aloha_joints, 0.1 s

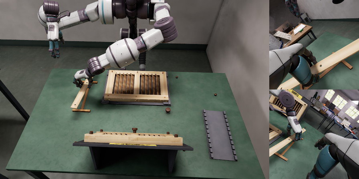R joints 32 69 37 134 77 -100 30, 501 -460 279, 0 0 -100, 100 0 0, 119, tips 21 -14 152, 30 130 154, 6 130 155. L joints 137 5 -114 84 137 -37 -45, 669 -290 106, 1 -3 -100, 17 99 -3, 35, tips 21 -31 153, 34 -86 155, 9 -86 154. Torso joints 377. Base. Camera 1493 80 1055, -64 -3 -76, -4 100 0
[2.390, 0.079, -1.996, 1.461, 2.383, -0.647, -0.779, 0.29, 0.021, -0.031, 0.153, 0.034, -0.086, 0.155, 0.009, -0.086, 0.154, 0.560, 1.211, 0.649, 2.331, 1.344, -1.753, 0.521, 1.00, 0.021, -0.014, 0.152, 0.030, 0.130, 0.154, 0.006, 0.130, 0.155, 0.377, 0.000, 0.000, 0.000]

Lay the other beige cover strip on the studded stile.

[2.311, 0.205, -1.879, 1.562, 2.326, -0.830, -0.958, 0.17, 0.023, -0.049, 0.148, 0.033, -0.076, 0.152, 0.008, -0.078, 0.152, 0.560, 1.211, 0.650, 2.330, 1.345, -1.756, 0.520, 1.00, 0.021, -0.013, 0.152, 0.030, 0.130, 0.154, 0.006, 0.130, 0.155, 0.376, 0.000, 0.000, 0.000]
